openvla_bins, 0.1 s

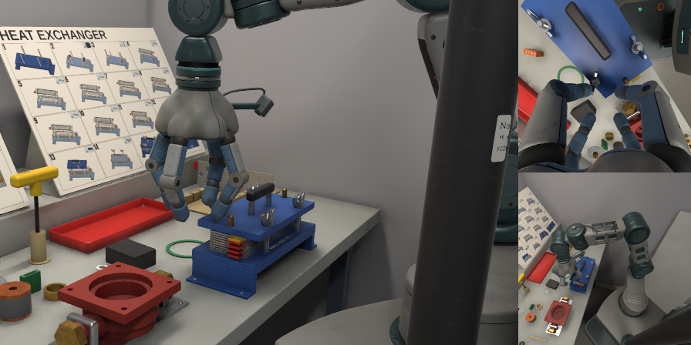R -89 41 828, -5 96 26, -39 22 -89, 57, tips 0 -40 158, 36 0 158, 0 36 158, -36 0 158. Base. Camera 369, 5 -96 -26

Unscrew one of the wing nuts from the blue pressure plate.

133 129 123 128 128 128 85 128 129 128 128 128 128 128 128 128 128 128 128 128 128 128
